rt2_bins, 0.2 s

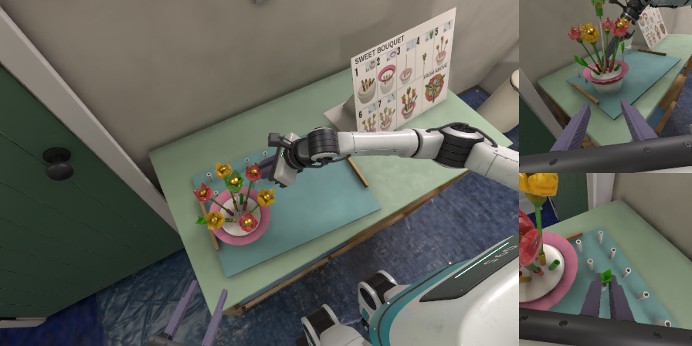R 563 149 78, 42 45 -79, 74 -68 0, 14. L 327 386 109, 67 -60 -44, -67 -74 0, 60. Camera 224 293 765, 43 -20 -88, -46 -89 -2

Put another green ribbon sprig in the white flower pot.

0 128 128 141 128 128 128 232 128 128 128 128 128 128 135
